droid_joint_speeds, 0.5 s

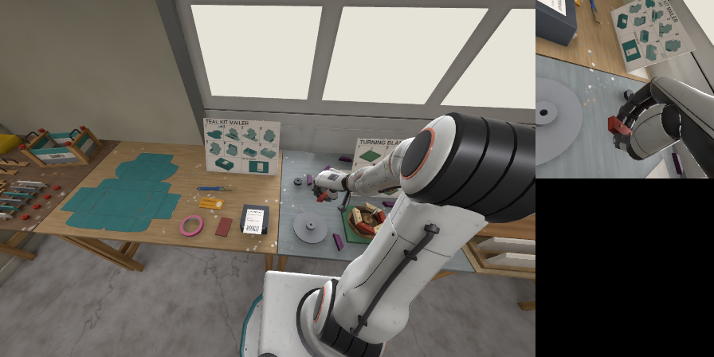R joints 20 14 131 66 37 -148, 545 -57 86, 17 -13 -98, 66 75 1, 17, tips 21 47 176, 33 85 178, 9 85 178, -14 59 81, -31 59 73. Torso joints 576. Base. Camera 19 163 799, 65 6 -76, 9 -100 0

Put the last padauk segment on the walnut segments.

[0.45, -0.11, -0.02, -0.23, 0.11, 0.18, 0.98, 0.000, 0.000, 0.000, 0.000, 0.000, 0.000, 0.000, 0.000, 0.000, 0.001, 0.003, -0.001, 0.000, 0.000, 0.000, 0.000, 0.000, 0.000, 0.000]
